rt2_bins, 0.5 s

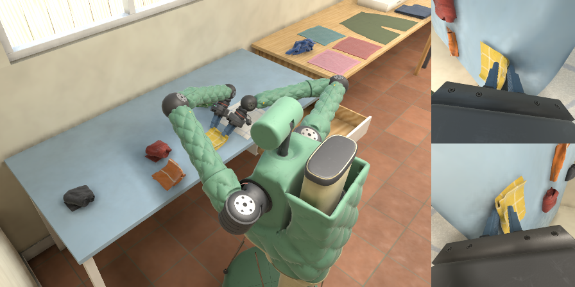R 519 -256 830, 23 66 -71, 9 71 69, 20. L 613 -270 830, -5 69 -72, -10 -72 -69, 20. Base. Camera -354 895 2031, 48 -58 -66, -78 -63 -1

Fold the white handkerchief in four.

0 123 94 158 112 143 125 201 132 113 157 105 115 135 199 128 128 128
